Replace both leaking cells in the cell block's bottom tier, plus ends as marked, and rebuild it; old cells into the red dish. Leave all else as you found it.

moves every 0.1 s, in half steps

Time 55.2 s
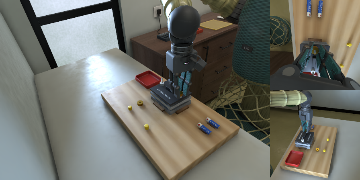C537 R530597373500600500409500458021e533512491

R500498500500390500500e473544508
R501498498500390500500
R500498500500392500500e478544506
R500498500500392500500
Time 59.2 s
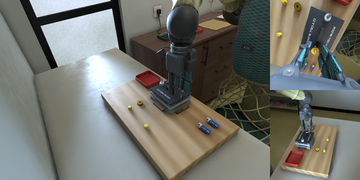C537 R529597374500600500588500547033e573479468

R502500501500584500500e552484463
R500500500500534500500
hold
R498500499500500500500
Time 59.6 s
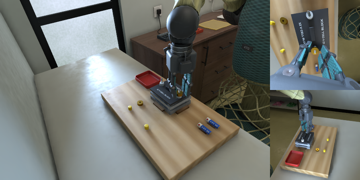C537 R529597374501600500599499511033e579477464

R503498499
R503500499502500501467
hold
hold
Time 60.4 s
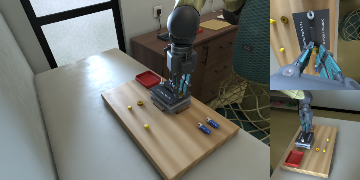C537 R529597373500600501598500521020e578477464

R499498502498394499500
R499498502498390499500e427530552
R500498500500388500500
R501498498500388500500e431538543
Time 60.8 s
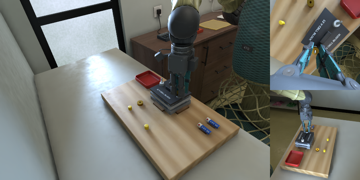C537 R530597374500600500552500586020e564483474

R500498500501388498500
R500498500501388498500e437544537
R501498498498388499500
R500498500498388499500e443548533
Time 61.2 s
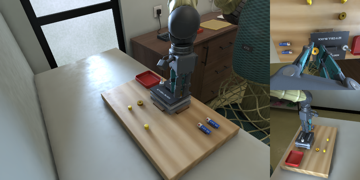C537 R530597373500600500470500596020e551492482

R500498500500388500500
R500498500500388500500e451550525
R501498498500388500500
R500498500501386498500e457552519
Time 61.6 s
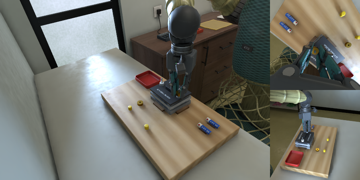C537 R530597373500600500409500541020e540502487

R500498500500386500500
R500498500500388500500e463550515
R500498500500390500500
R500500500501392498500e472544510
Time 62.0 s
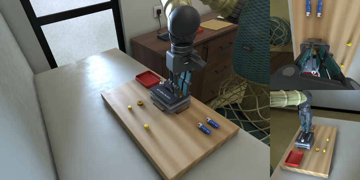C537 R530597373500600500409500460020e533513491

R501500498500392500500e473546508
R501498498500392500500
R500498500500394500500e480538507
R500498500500394500500e479542504
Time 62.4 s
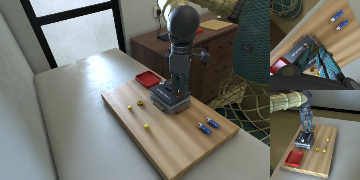C537 R530597373500600500466500406020e528522493

R500498500500392500500
R500498500500394500500e484536502
R500500500502394501500
R500498500502394501500e487534499
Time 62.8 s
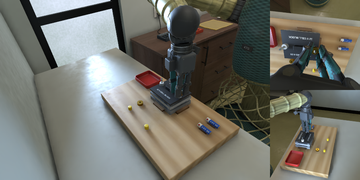C537 R530597373500600500544500410020e524529493

R500498500500406500500
R500498500500446500500
hold
R500500500500498500500
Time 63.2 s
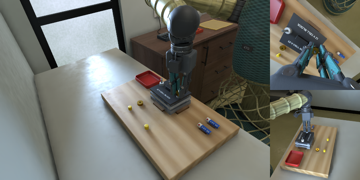C537 R530597373500600500578500438020e523533493

hold
R500498500500504500513
R500498500500518500500
R500498500500540500500e503492499
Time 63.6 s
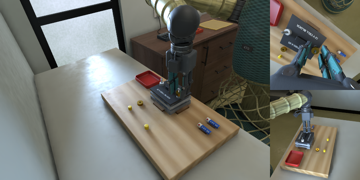C537 R530597373500600500572500431033e523532493

R503498499500570500500
R501498498500594500500e512474498
R500498500500604500500
R502500501498606499500e513468499
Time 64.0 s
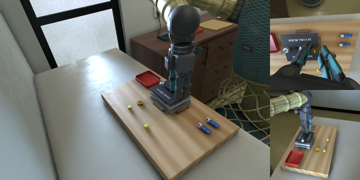C537 R530597373500600500511500401033e525527493

R501498498498606499500
R502500501500608500500e518464494
R500498500500608500500
R500500500500608500500e522460494
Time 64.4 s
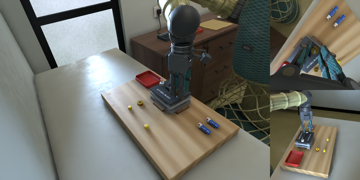C537 R530597373500600500436500423033e529519492

R500498500500608500500
R500500500500608500500e525460493
R502498501500608500500
R500500500498610499500e530456491
